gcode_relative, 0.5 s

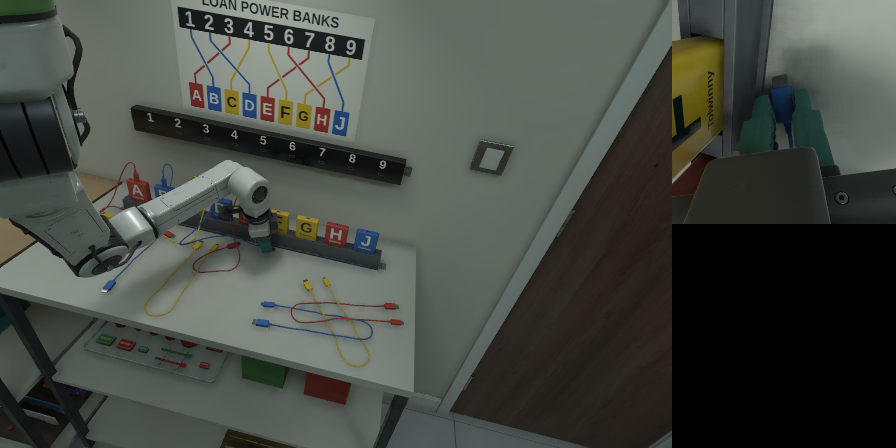R 811 -99 884, 27 -9 -96, -91 -35 -23, 18. Base. Camera 53 -379 1549, 81 10 -58, 21 -97 13

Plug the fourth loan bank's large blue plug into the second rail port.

G91 G1 X-16.8 Y-0.6 Z11.1 A0.1 B-0.2 C0.2 S0.0
